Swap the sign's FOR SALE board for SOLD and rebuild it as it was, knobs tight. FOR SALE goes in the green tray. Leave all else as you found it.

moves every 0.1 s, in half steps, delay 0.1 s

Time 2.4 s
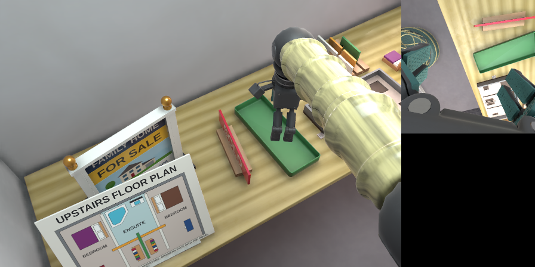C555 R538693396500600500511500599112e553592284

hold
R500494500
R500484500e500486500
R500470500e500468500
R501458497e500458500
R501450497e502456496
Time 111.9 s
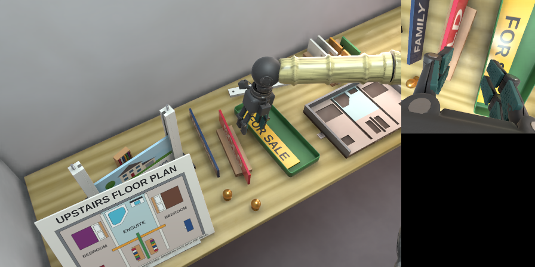C555 R524757440487599495592514538058e647677425

R464492484503506490500e427394524
R462494483503504490500e424410519
R461492485505504491500e420420514
R461492485505506491500e421428509
R465492483502506491500e427440506
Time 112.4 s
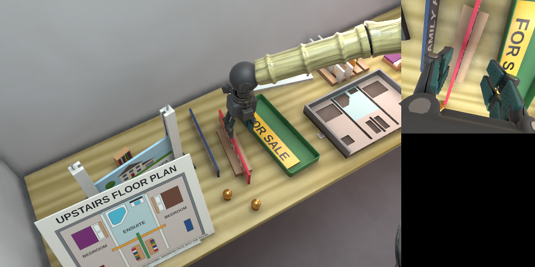C555 R514755436497600499594503533058e625651430

R479494488
R492496494
hold
hold
hold
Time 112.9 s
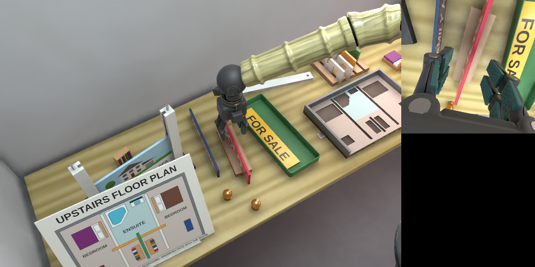C555 R510754435500600500595500531058e619647430

R500502497500500500468
R508512493500502500500
R515526494
R512536494500502500500
R504540495
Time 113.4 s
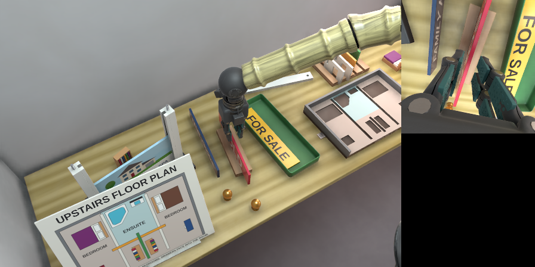C555 R512758434500600500595500530026e620649430

R500540497e482504504
R500538497e479508504
R500536497e483508505
R500534500e486506504
R500520500
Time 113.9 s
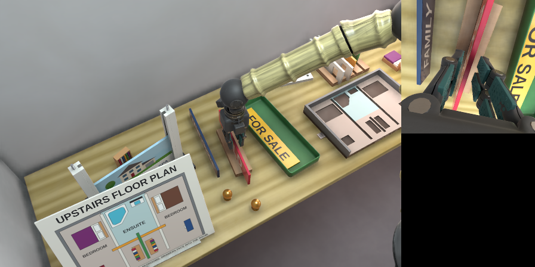C555 R512770433500600500595500530026e614650431

hold
hold
hold
hold
hold
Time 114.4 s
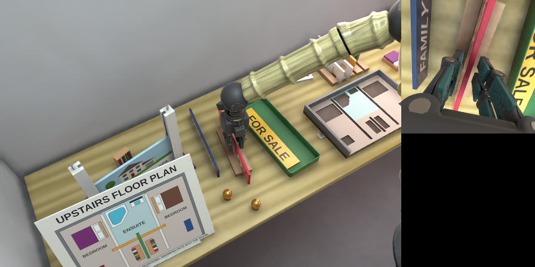C555 R512771433500600500595500530026e614650431

R500500500
hold
R500500500
hold
R500498500
hold
R500498497500500500474
hold
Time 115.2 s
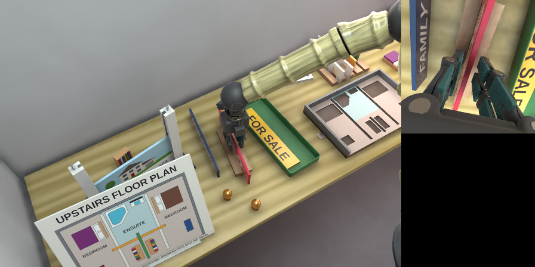C555 R512771434500600500595500530026e614650431

hold
hold
hold
hold
R500488500
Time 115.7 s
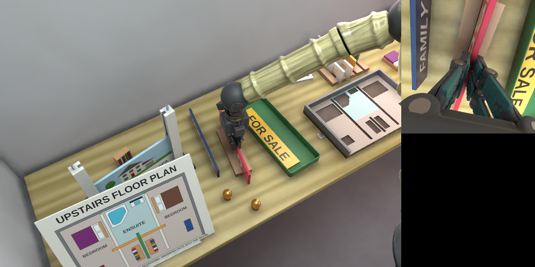C555 R512771434500600500595500530008e614650431

R500468500
R498448499500496500500
R500430497501486498500e531496494
R500416497501476498500
R500406500500468500500
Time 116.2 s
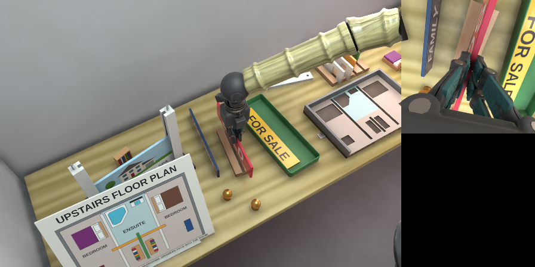C555 R512756434500600500592500539008e622649430

R497396500500464500500e533494490
R497394498501466498500e525490491
R492394497501464498500e516484492
R489396494500464500500
R485398493501464498500
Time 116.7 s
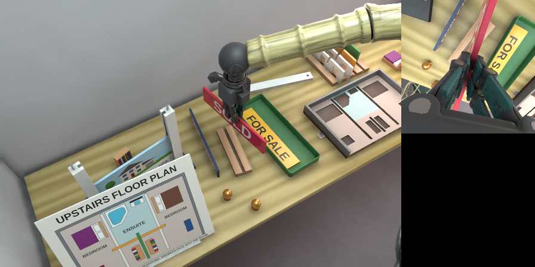C555 R511728433499600500574500568008e629646427

R479396491501464498500
R473398489498464499500e478454493
R469400488498464499500e475456493
R461404485500464500500e466448491
R454408481500462500500e457442489
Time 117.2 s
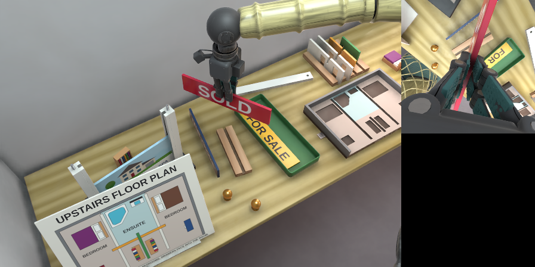C555 R503700431500600500546500589008e623633425

R443420475500460500500
R428430471502458501500
R418448468502458501500
R410470465500460500500e410456488
R406490464500460500500e406470490
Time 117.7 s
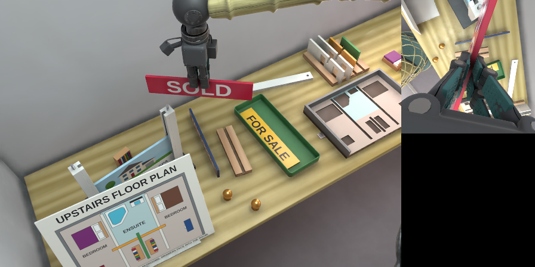C555 R483684423501600500508500600008e602617421

R404504463500462500500e405478488
R404510463500466503500
R404512463500466503500
R404514463500466503500
R403514462499466502500e404502483
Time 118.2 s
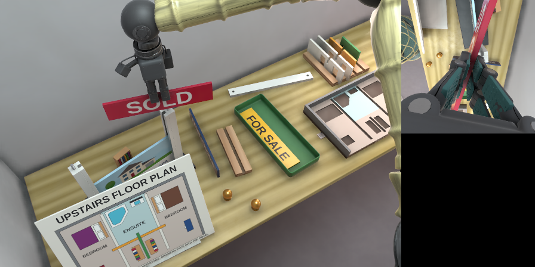C555 R456686413500600500473500596008e575612417

R406514464500466500500e407508482
R406514464502466501500e408508478
R420522470500468503500e422514482
R443536478500468503500e443522491
R470546489500476503500e466524501
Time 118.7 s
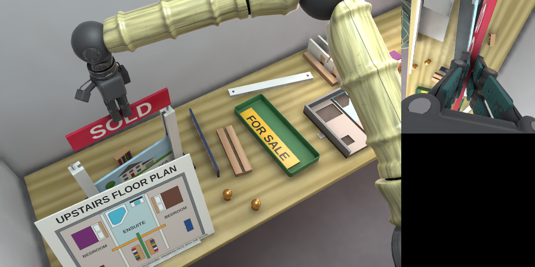C555 R433692404501600500443500582008e552615412

R491548498500488503500e485520506
R500536500e495516506
R503516500500500500500
hold
hold
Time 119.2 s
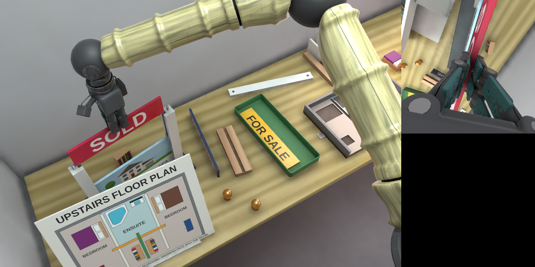C555 R432700403500600500439500579008e550618413

hold
R500498500
R500498500
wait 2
R504502501
R506508502
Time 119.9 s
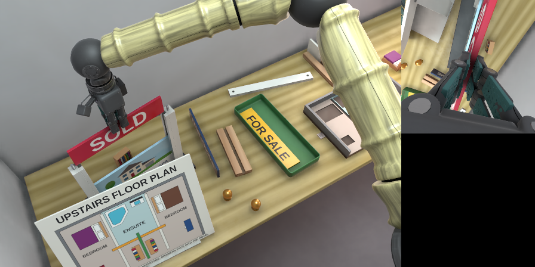C555 R432700404500600500439500579008e550618413

R504510501
R503510500
R501510498
R501510498
hold
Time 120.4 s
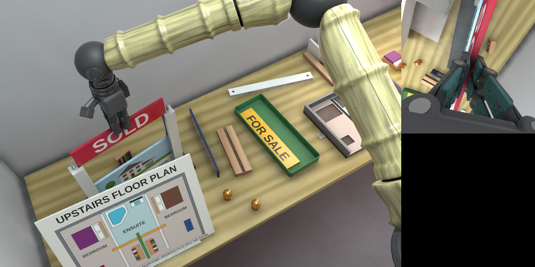C555 R433703404500600500439500579008e550619413

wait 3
R500498497
hold
R500498497
hold
R500498497
hold
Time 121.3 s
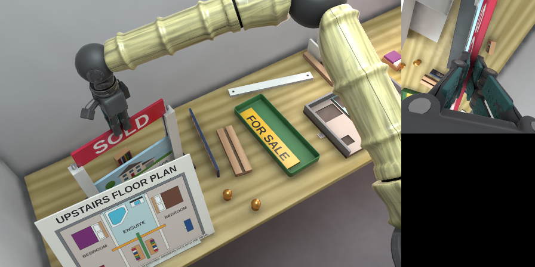C555 R433704404500600500439500579008e550619413

R500502497
R500522497
R501544498
R501560498e491528511
R501564498e489532511
R500566500e488528509
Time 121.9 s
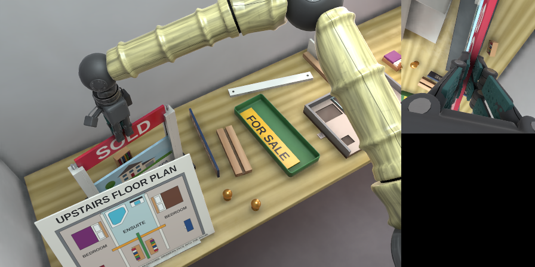C555 R433714404500600500438500579008e548624415

R501564498e488524506
R500554497e489522504
R500544497e493520505
R501532498
R501520498
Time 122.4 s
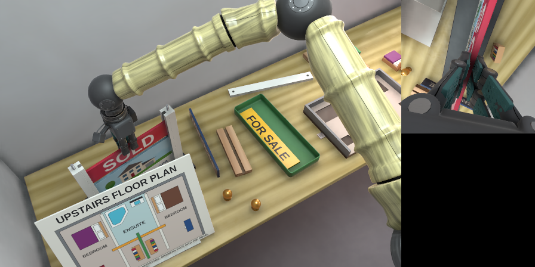C555 R433730404500600500439500579008e545630416

R500510497
hold
hold
R501504498500500500540
R501504498500500500540
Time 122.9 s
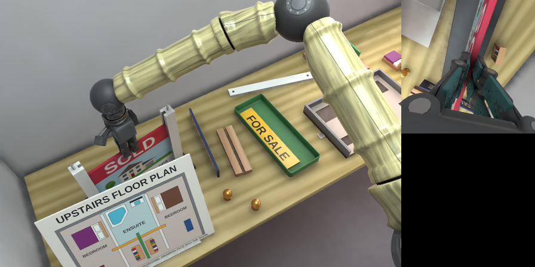C555 R433731404500600500438500579008e544630416

R501504498500500500540
R498498499499500502530
hold
hold
R501486498
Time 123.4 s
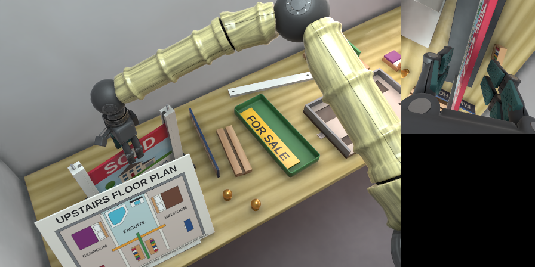C555 R433732404500600500438500579059e544631416

R501462498
R500438500e511478496
R498424499e514474496
R498416499e515466491
R501414498e513466490
